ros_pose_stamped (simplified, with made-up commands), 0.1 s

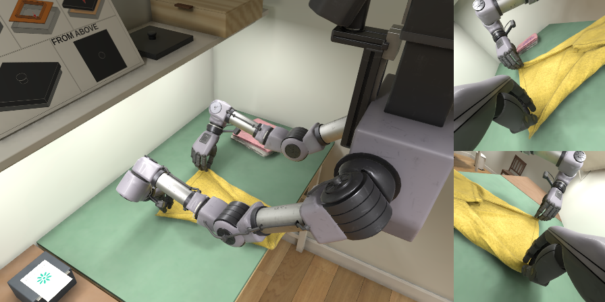R 612 -126 40, 1 7 -100, 11 99 7, 2, tips 15 38 123, 21 55 124, 5 55 125, -12 56 122, -30 56 109. L 613 120 40, 1 -7 -100, -10 99 -7, 5, tips 15 -37 124, 21 -57 125, 5 -57 125, -12 -57 121, -30 -58 109. Base. Camera 5 745 938, 40 -68 -61, -86 -52 1
right_pose: {position: {x: 0.6121, y: -0.1256, z: 0.0404}, orientation: {x: 0.054, y: 0.998, z: 0.034, w: 0.002}}
right_gripper: {position: 0.0025}
right_thumb: {thumb_x: 0.0154, thumb_y: 0.0377, thumb_z: 0.1232}
right_index: {index_x: 0.0212, index_y: 0.0553, index_z: 0.1242}
right_middle: {middle_x: 0.0050, middle_y: 0.0549, middle_z: 0.1246}
right_ring: {ring_x: -0.0115, ring_y: 0.0559, ring_z: 0.1219}
right_little: {little_x: -0.0299, little_y: 0.0558, little_z: 0.1092}
left_pose: {position: {x: 0.6133, y: 0.1199, z: 0.0402}, orientation: {x: -0.049, y: 0.998, z: -0.033, w: 0.002}}
left_gripper: {position: 0.0046}
left_thumb: {thumb_x: 0.0152, thumb_y: -0.0371, thumb_z: 0.1243}
left_index: {index_x: 0.0213, index_y: -0.0568, index_z: 0.1251}
left_middle: {middle_x: 0.0050, middle_y: -0.0566, middle_z: 0.1250}
left_ring: {ring_x: -0.0116, ring_y: -0.0569, ring_z: 0.1215}
left_little: {little_x: -0.0304, little_y: -0.0580, little_z: 0.1092}
base: {forward: 0.0000, left: 0.0000, turn_left: 0.000}

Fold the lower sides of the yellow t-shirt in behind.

right_pose: {position: {x: 0.6128, y: -0.1212, z: 0.0414}, orientation: {x: 0.054, y: 0.998, z: 0.040, w: 0.001}}
right_gripper: {position: 0.0103}
right_thumb: {thumb_x: 0.0154, thumb_y: 0.0333, thumb_z: 0.1237}
right_index: {index_x: 0.0212, index_y: 0.0603, index_z: 0.1247}
right_middle: {middle_x: 0.0050, middle_y: 0.0598, middle_z: 0.1252}
right_ring: {ring_x: -0.0115, ring_y: 0.0602, ring_z: 0.1219}
right_little: {little_x: -0.0309, little_y: 0.0613, little_z: 0.1092}
left_pose: {position: {x: 0.6134, y: 0.1157, z: 0.0411}, orientation: {x: -0.049, y: 0.998, z: -0.039, w: 0.002}}
left_gripper: {position: 0.0136}
left_thumb: {thumb_x: 0.0151, thumb_y: -0.0334, thumb_z: 0.1242}
left_index: {index_x: 0.0218, index_y: -0.0607, index_z: 0.1251}
left_middle: {middle_x: 0.0050, middle_y: -0.0601, middle_z: 0.1250}
left_ring: {ring_x: -0.0120, ring_y: -0.0603, ring_z: 0.1215}
left_little: {little_x: -0.0309, little_y: -0.0614, little_z: 0.1092}
base: {forward: -0.0002, left: 0.0000, turn_left: 0.000}
